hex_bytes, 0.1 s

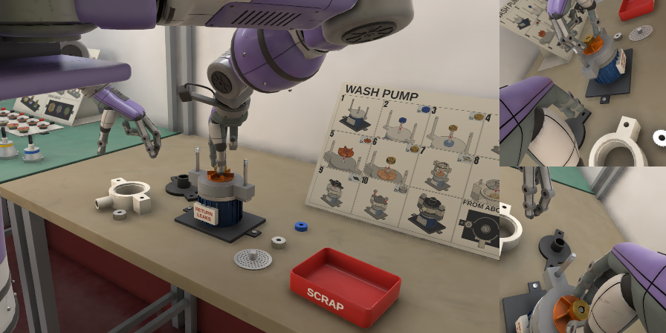R -52 288 822, 0 100 -1, -15 1 99, 28, tips 15 25 124, 24 68 125, 7 69 125, -10 40 66. L -259 294 914, 0 100 0, -100 0 1, 96, tips 15 10 123, 23 -104 125, 6 -104 125, -10 -41 66. Base. Camera 416, 1 33 94, 100 -3 0

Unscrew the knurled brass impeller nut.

7FE8047FE7FB802A4EB5B800800800800800800800800800800800800800800800800800800000800800800800800800800800800800800800800800800
